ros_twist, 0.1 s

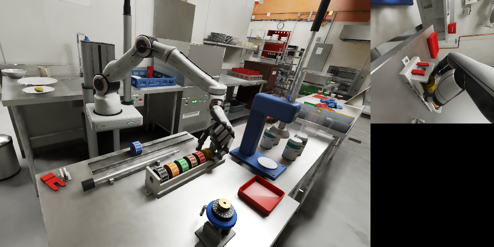R 753 238 62, 12 -70 -71, 99 16 1, 39, tips 22 25 176, 22 107 178, 9 64 89, -14 60 80, -31 60 72. Camera 1182 -205 448, -74 54 -41, 54 83 13

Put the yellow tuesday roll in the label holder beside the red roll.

twist: {linear: {x: 0.001, y: 0.004, z: 0.038}, angular: {x: 0.00, y: 0.00, z: 0.00}}
gripper: {position: 0.043}
thumb: {thumb_x: -0.007, thumb_y: -0.026, thumb_z: 0.000}
index: {index_x: -0.004, index_y: 0.024, index_z: 0.000}
middle: {middle_x: 0.000, middle_y: -0.005, middle_z: 0.040}
ring: {ring_x: 0.001, ring_y: -0.005, ring_z: 0.015}
little: {little_x: -0.003, little_y: -0.005, little_z: 0.011}
